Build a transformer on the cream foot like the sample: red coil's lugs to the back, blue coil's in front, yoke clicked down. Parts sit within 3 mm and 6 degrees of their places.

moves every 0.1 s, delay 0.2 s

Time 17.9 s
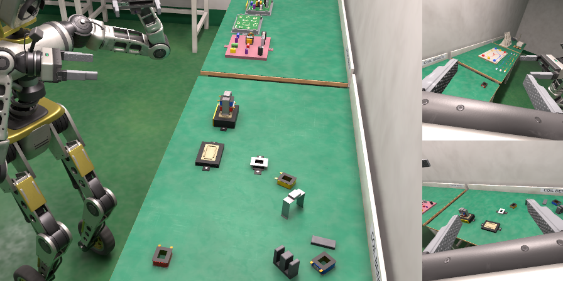C536 R424637523594521527529495404110e353691485 L448622578522508403402498478110e451683657

hold
B503500496
B513500487
B525499474
B537499461
R501501498 L501501497 B547498450
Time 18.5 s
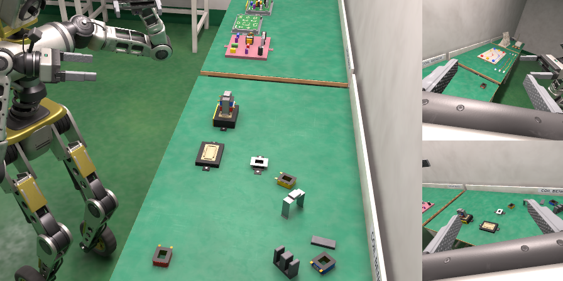C536 R425637517595521523525495403110e353691482 L451621572518507402402498482110e458683650

R500500498 B556497441
B561496435
R500501498 B563496432
B563496433
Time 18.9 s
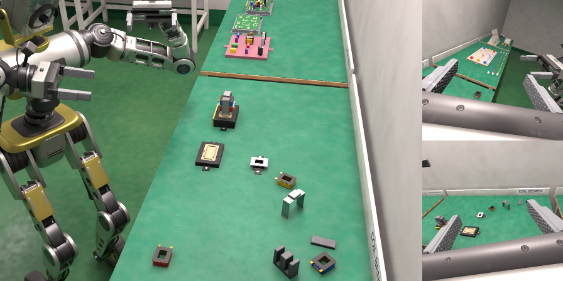C536 R428637484598521504505495400110e351691466 L464622532498508400400498501110e483683614

B561496435
B556497440
B549498447
B539498458
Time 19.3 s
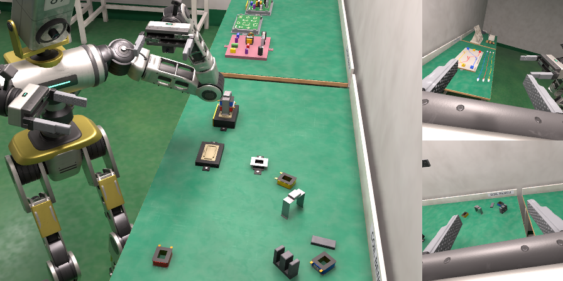C536 R425637455597521487488495401110e345691450 L469622497481508402402498519110e504683569

B528499469
B516500482
R500499502
R501499503 L501499503
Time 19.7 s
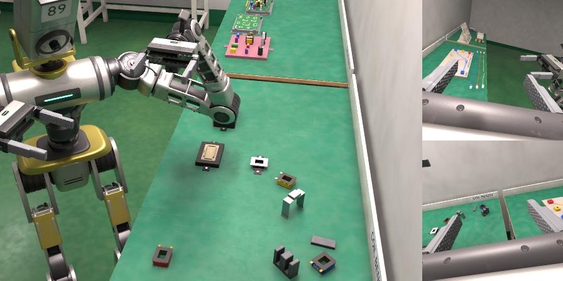C536 R421637439595521478478495403110e341691442 L469622476471508404404498528110e511683544

hold
hold
L500501499
hold
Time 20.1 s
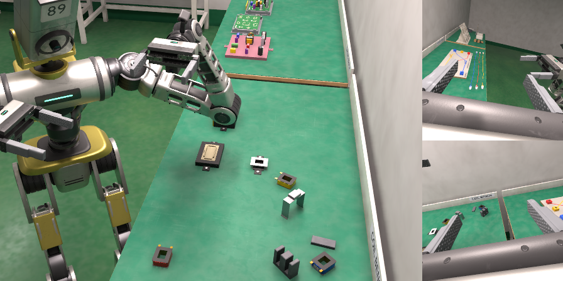C536 R421637441595521478478495402110e341691442 L469621478472508404404498528110e511683545

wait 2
L500500499
L501501497501500501500
L502502493502500502500
L503503488503500503500
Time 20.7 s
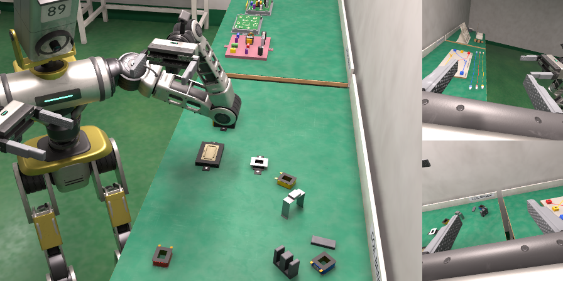C536 R421637440595521478478495402110e341691442 L469622477472508404404498528110e511683545

L505504483504499504500e502496500
L507507479505499505500e502495501
L508510475506498506500e502495500
L510514471507497507500e501495498
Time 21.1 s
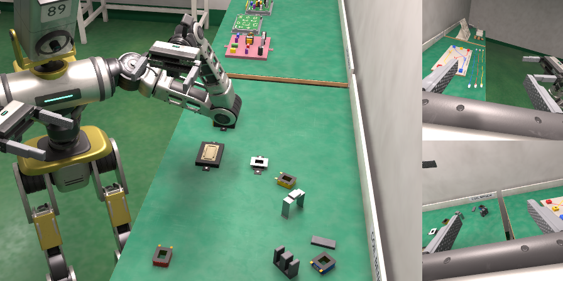C536 R421637440595521478478495403110e341691442 L471624470472512405404490527110e511681544

L511518468508497507500e501494498
L514523466509496507500e501494497
L517528464510494506500e502493498
L519534463511493506500e502492498
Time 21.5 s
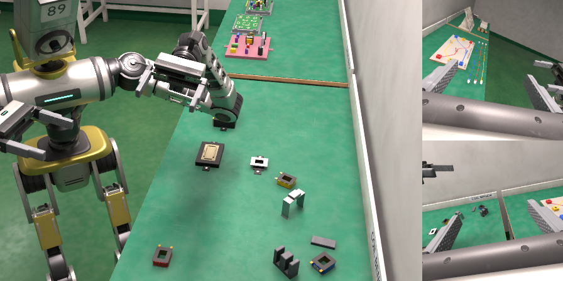C536 R421637440595521478478495403110e341691442 L476632456475521406405478520110e512679543

L522540463511492506500e502492500
L526546465511490505500e502492500
L529551468512489503500e502492500
L533555473512489501500e502492500
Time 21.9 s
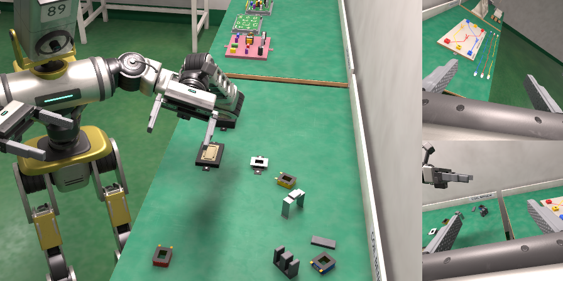C536 R421637440595521478478495403110e341691442 L484646442482534408405468507110e513676542

L536558478512488500500e502493501
L539561484512487499500e502493502
L541561490511487498500e502492503
L543559497510488497500e501495502
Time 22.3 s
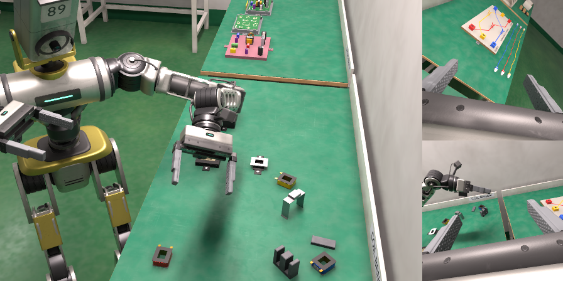C536 R421637440595521478478495403110e341691442 L500674429499552414407468482110e514672542

L545556504510489496500e501496502
L545553509510489495500e501495502
L543548513509489494500e501495502
L540543516508491494500e502493502
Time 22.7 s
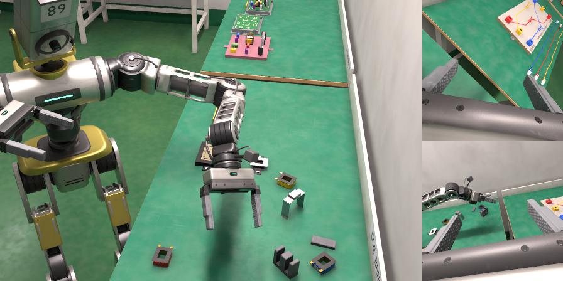C536 R421637440595521478478495402110e341691442 L517696429515562423410477464110e514670543

L538538518508492494500e501496502
L535531518507493494500e501496501
L530526518506494495500e501495501
L526521516505495495500e500498503
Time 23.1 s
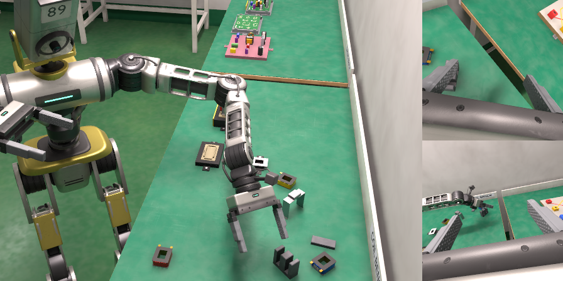C536 R421637440595521478478495403110e341691442 L536715437532569435414491449110e515668544

L520516513504497496500e500499502
L513511510502498498500e501499500
L508506506501498499500
L503502502501499499500
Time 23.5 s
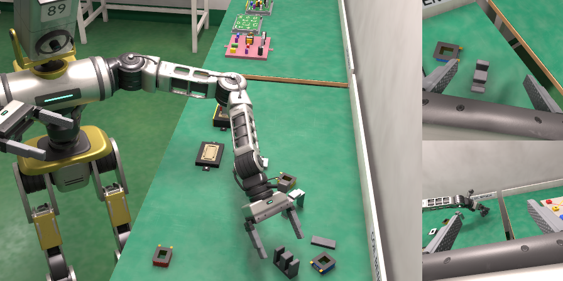C536 R421637440595521478478495402110e341692442 L545722442538571441417499445110e515667545

hold
L500500500
hold
L500500500500500500477
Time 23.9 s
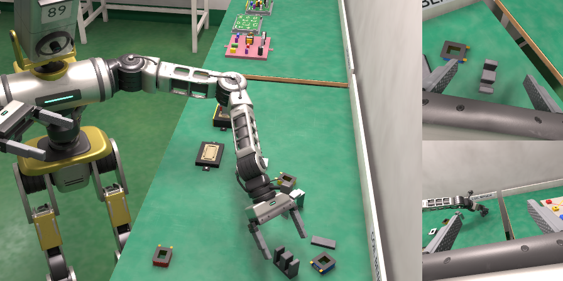C536 R421637440595521478478495402110e341691442 L546723443540571442417500444110e515667545

L502507499
L504516497500500500469
L504522496
L503522496500500500496
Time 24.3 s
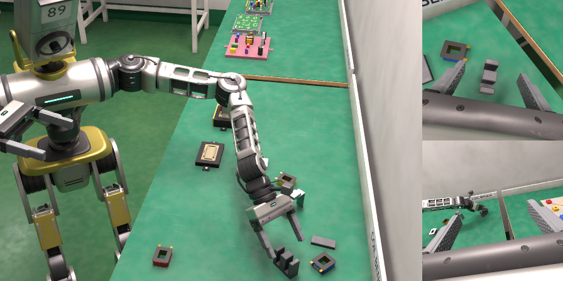C536 R421637440595521478478495402110e341691442 L547728442540571442417500444061e514669543

L502519498
L501515499
L501509500
hold
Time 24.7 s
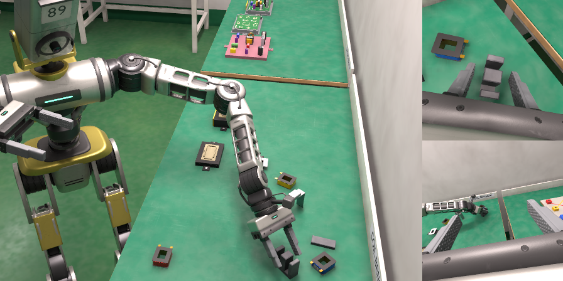C536 R421637440595521478478495402110e341691442 L548735442540571442417500444057e513672540

hold
L499500500500500500461
hold
hold
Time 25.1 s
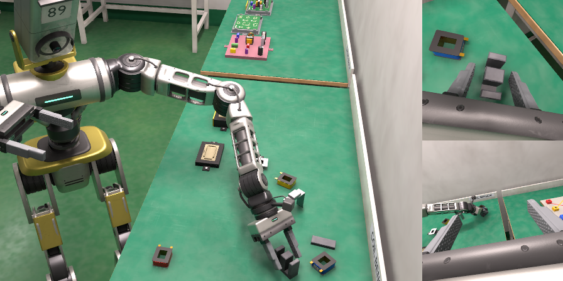C536 R421637440595521478478495402110e341691442 L548736441540571442417500444026e513673540

hold
L500499500
L498491502
L496479505
L490466510499500500500
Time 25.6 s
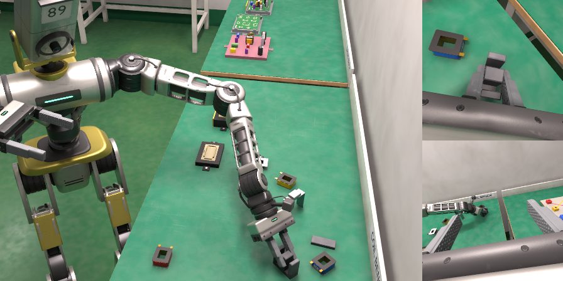C536 R422637440595521478478495402110e341691442 L548734442540571442417500444027e513672541

L483460517e505482527
L479459522e504482530
L477460523e503482529
L475463525
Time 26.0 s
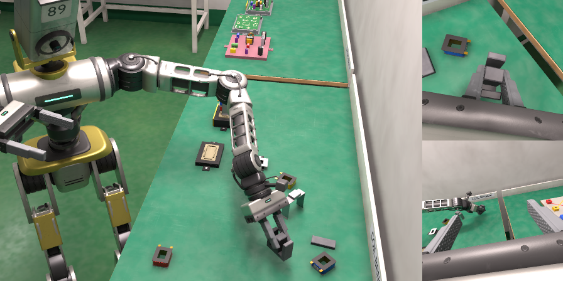C536 R421637440595521478478495402110e341691442 L540717450540571442417500444027e516665551

L475464525
L476467524
L478472522
L486482514
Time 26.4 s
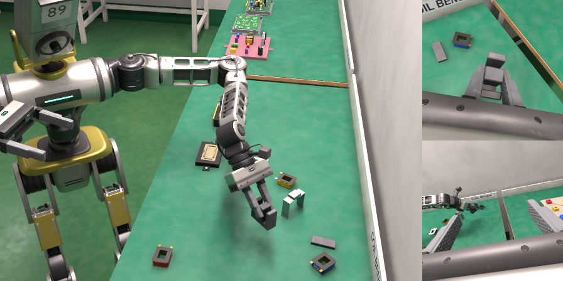C536 R421637440595521478478495402110e341691442 L530703461540571442417500444027e516661563

L495493505
L499498500
hold
hold
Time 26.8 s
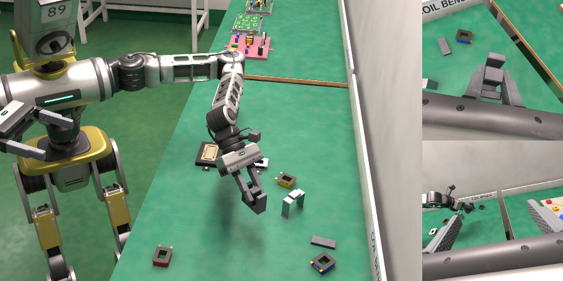C536 R422637440595521478478495402110e341691442 L528700463540571442418500443027e515660567

hold
B498500503
B494500513
L500499501 B487500530
L501499503 B479499546
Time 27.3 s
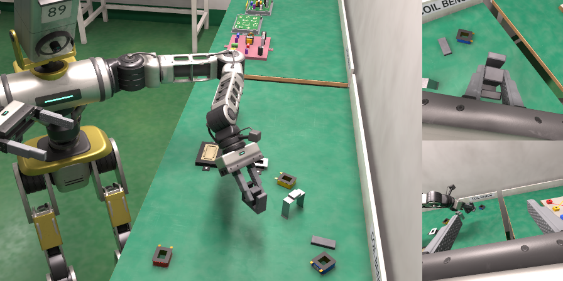C536 R423637443596521480481495402110e342691442 L529700468541571443419500441027e514660570

R501499502 B473498558
R500499502 B470498565
B470498567
L500499501 B472499562
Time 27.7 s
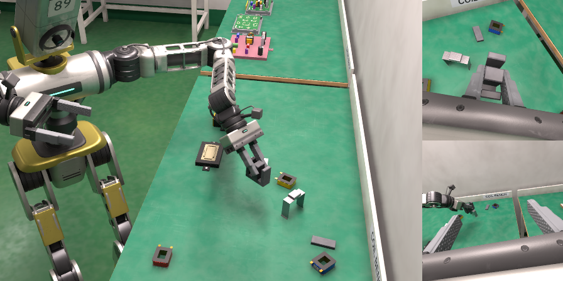C536 R434637459598521495496495400110e354691446 L534700500550571450429500430027e503660600

B477499553
L500499499 B483499539
B490499522
L500499497
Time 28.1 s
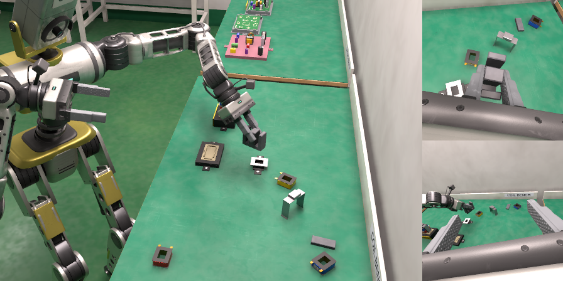C536 R442637478597521512513495401110e366691451 L534700536557571459442500419027e487659628

R499501498 L499499497
hold
hold
L500499501
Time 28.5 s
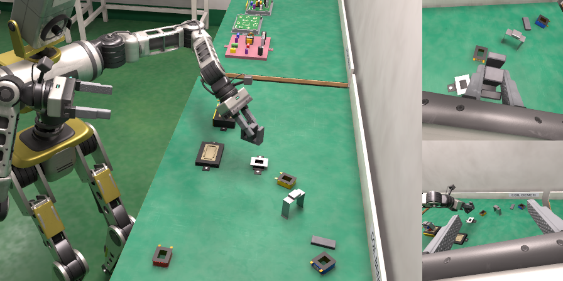C536 R442637477597521512513495401110e366691451 L533700536558571459442500418027e486660629

hold
hold
hold
L492504507500505500500
L484508513500511500500
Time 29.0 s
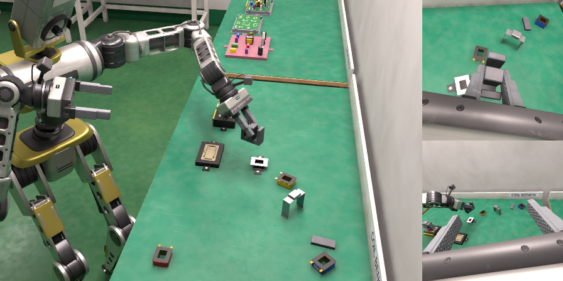C536 R442637478597521512513495401110e366691451 L534700536558571459442500418027e486660629

L481510516500515500500
L481511516500517500500
L481511516500518500500
L480512516500519500500
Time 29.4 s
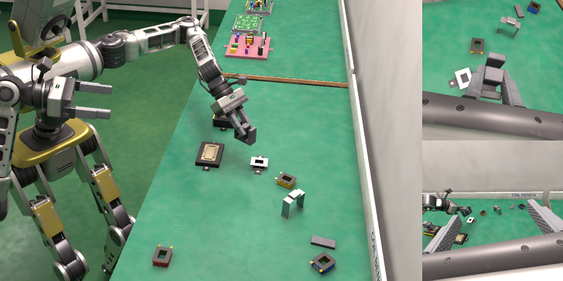C536 R442637478597521512514495401110e366691451 L526704542548571448427500432027e479659639

L481512515500519500500
L481512515500518500500
L481511516500518499500
L480512516500519499500
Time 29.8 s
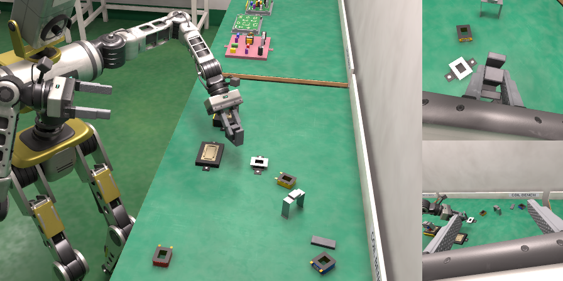C536 R442637478597521512514495401110e366692451 L518710549532571437411499455027e471658648

L481512516500519500500
L481513516500519500500
L481512516500519499500
L481513516500519499500e493505506
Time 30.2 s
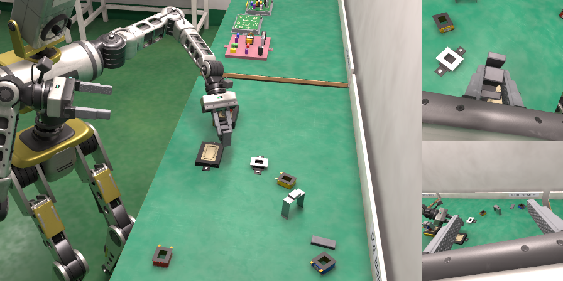C536 R442637478597521512514495401110e366692451 L509716557511571430401500484027e465656653

L481515515500519500500
L483515514500518500500
L487514511500515500500
L491511507500511500500
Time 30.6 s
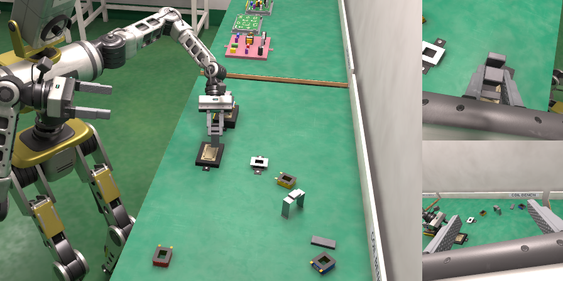C536 R442637478597521512514495401110e366691451 L501723564492571430401500511027e463658654

L496508503500506500500
L499505501
hold
hold
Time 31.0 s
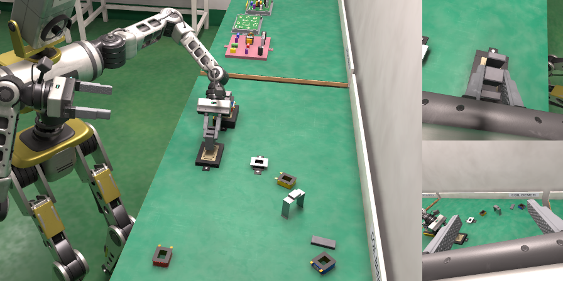C536 R442637478597521512513495401110e366691451 L500726565486571430402500519027e464658653

hold
hold
hold
L500499499
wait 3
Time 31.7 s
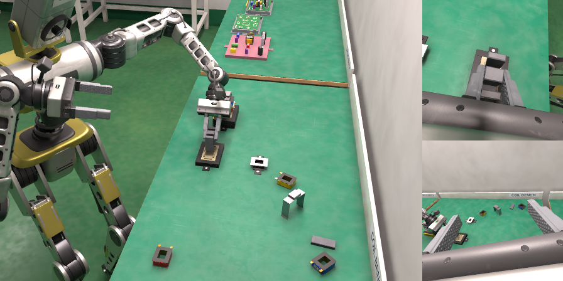C536 R442637478597521512513495401110e366692451 L500726565487571430402500519027e464658653

L499500496
L498501492500501500500
L498502493
L500503496
L500504498
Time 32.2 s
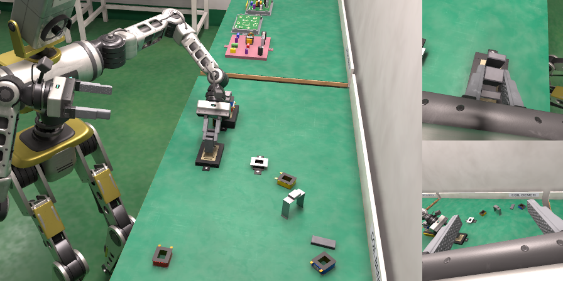C536 R442637478597521512513495401110e366692451 L499727562486571431402500520027e466659652

L500504499
L500504501
L500504501
L500504500
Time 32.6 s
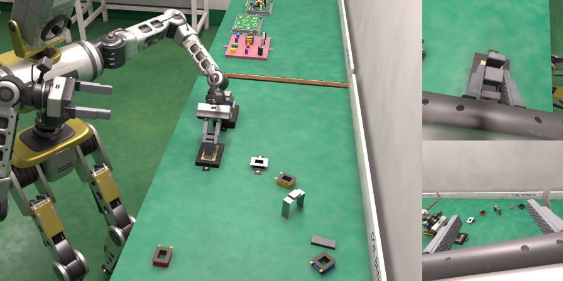C536 R442637478597521512513495401110e366691451 L499729562486571431402500519027e467659651

L500504500
L500503500
L500502500
hold
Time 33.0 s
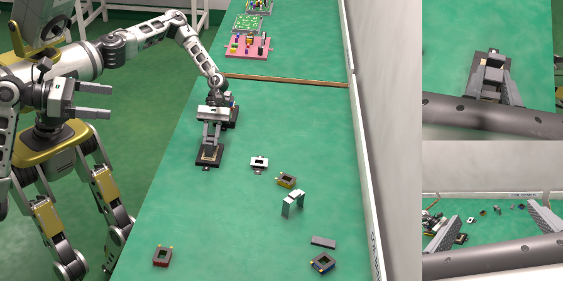C536 R442637478597521512513495401110e366691451 L499731562486571431402500519027e468659650

L499500501
hold
hold
L500500500500500500513
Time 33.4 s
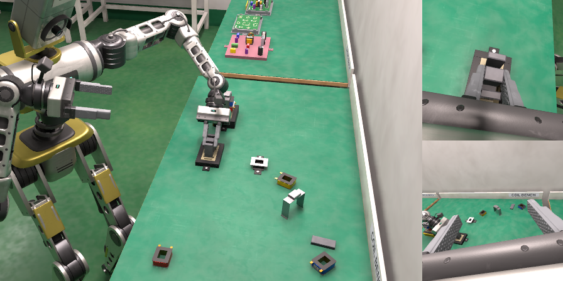C536 R442637478597521512513495401110e366691451 L499731562486571431402500519027e468659650

hold
hold
hold
L500498499
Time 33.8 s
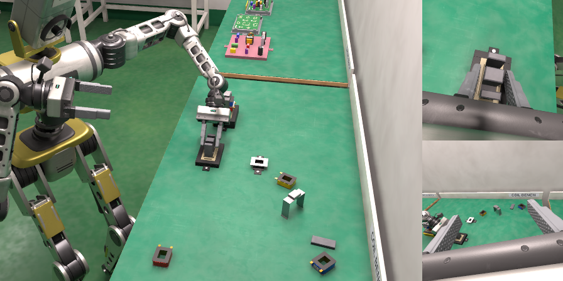C536 R442637478597521512513495401110e366691451 L499731562486571431402500519040e468659650

L498485493501496500500
L496473485501492499506
L492474475501489499500
L490481466501486500505
L489487462500485501500
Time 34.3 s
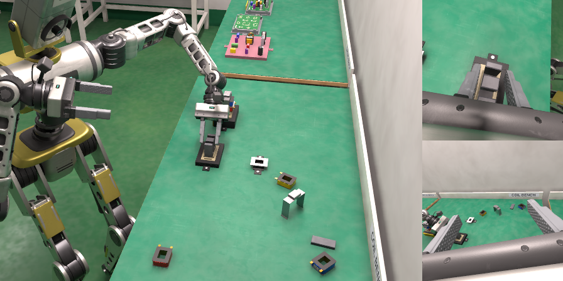C536 R441637478597521512513495401110e366692451 L497723556494572431400501509046e466658652

L489491463500485501500
L489493464500486500504
L490495464500486500500
L490496463500485500500
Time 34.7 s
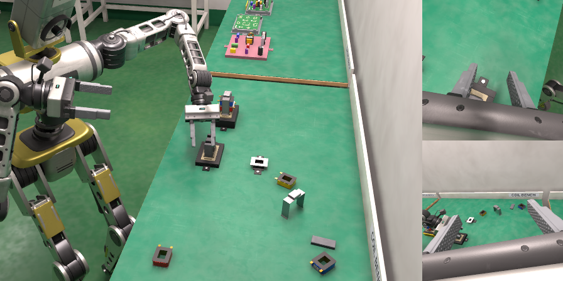C536 R442637478597521512513495401110e366692451 L492719540508572431401500488055e474659645

L489497461501484500504e532509460
L488498457501482501500e534511445
L488499453500481500504e533513433
L487501451500480500500
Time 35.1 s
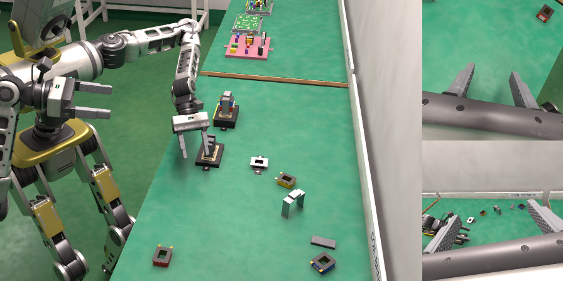C536 R442637478597521512513495401110e366691451 L487717525522573435405501469059e487663627

L486501451500480501505
L485502451500480501500
L484504452501481500504
L484505452501481500500e489511421
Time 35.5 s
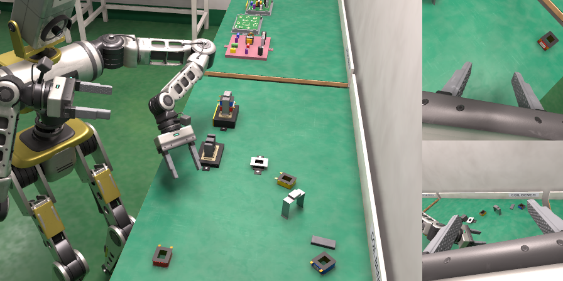C536 R442637478597521512513495401110e366691451 L481718504539573444418500443068e494671593

L484506452500481501504
L484506452500482501500
L484508453500482501504
L484511453500481501500e462499439
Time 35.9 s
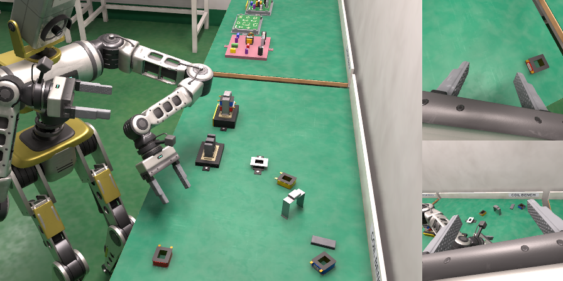C536 R442637478597521512513495401110e366691451 L475720483553574458438500422076e486676561

L485513455501482500505e457496444
L488514458500484500500e453501451
L489517462500485501500
L493518472500488501500
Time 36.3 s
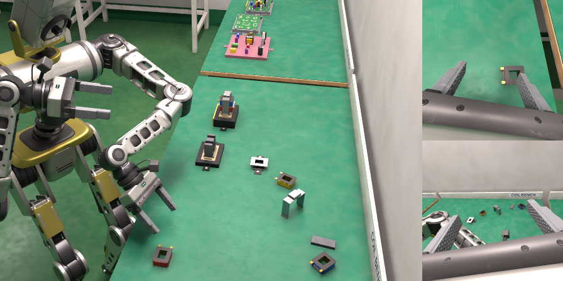C536 R442637478597521512513495401110e366691451 L468725463562575475462501408085e467676537

L497517483500491501500
L501512492499495500500
hold
hold
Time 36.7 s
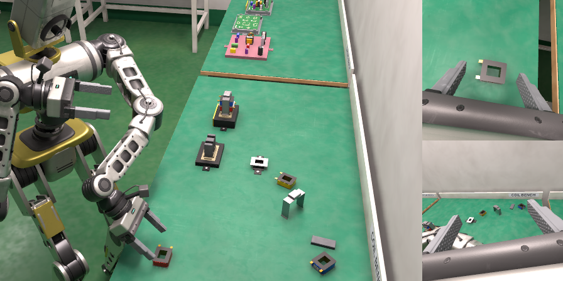C536 R442637478597521512513495401110e366691451 L465732453564575487479501402085e452678528

hold
hold
L505508498
L509516497
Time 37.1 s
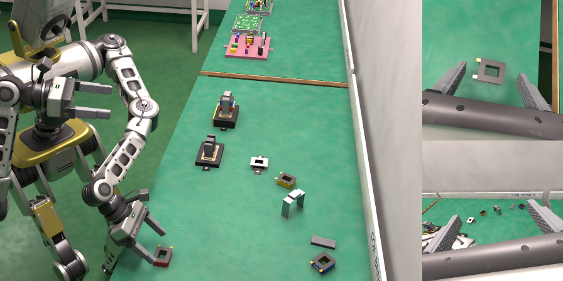C536 R442637478597521512513495401110e366691451 L465732453564575486479500402085e452679528

L508518498
L504515499
L501508499
hold
